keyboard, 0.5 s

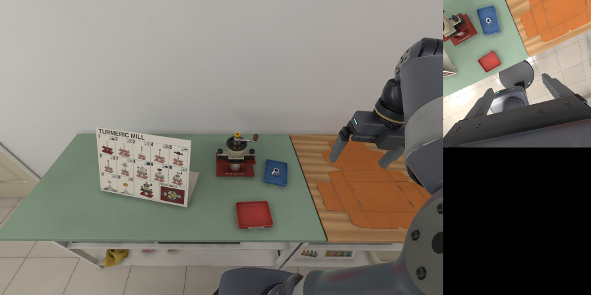R 328 347 301, 0 100 0, 99 0 -15, 104. Base. Camera 781, 0 71 70, 100 0 0

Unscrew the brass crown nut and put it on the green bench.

> a65 f38 w82 e41 x56
